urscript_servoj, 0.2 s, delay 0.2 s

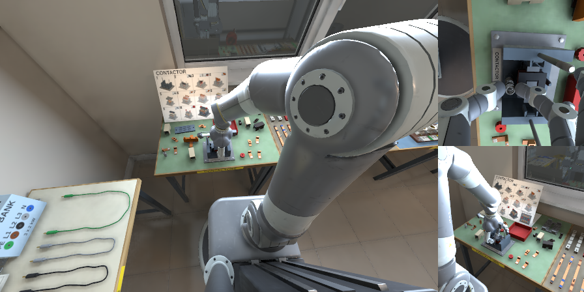R joints -2 4 17 134 -9 43 2, 418 128 74, 7 7 -100, 100 5 7, 13, tips 0 -21 176, 30 99 175, 0 16 178, -30 94 177. Torso joints 645. Base. Head -3 56. Camera 11 152 703, 56 -3 -83, -6 -100 0
servoj([-0.0264, 0.0679, 0.2935, 2.3429, -0.1594, 0.7558, 0.0423])
rq_move(233)
set_thumb([0.000, -0.021, 0.176])
set_index([0.030, 0.099, 0.175])
set_middle([0.000, 0.016, 0.178])
set_ring([-0.030, 0.094, 0.177])
set_torso([0.645])
set_base([0.000, 0.000, 0.0000])
set_head([-0.0598, 0.9739])

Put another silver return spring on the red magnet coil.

servoj([-0.0327, -0.0464, 0.2998, 2.2689, -0.2113, 0.9690, 0.1299])
rq_move(218)
set_thumb([0.000, -0.025, 0.176])
set_index([0.030, 0.112, 0.167])
set_middle([0.000, 0.022, 0.178])
set_ring([-0.030, 0.110, 0.169])
set_base([0.000, 0.000, -0.0004])
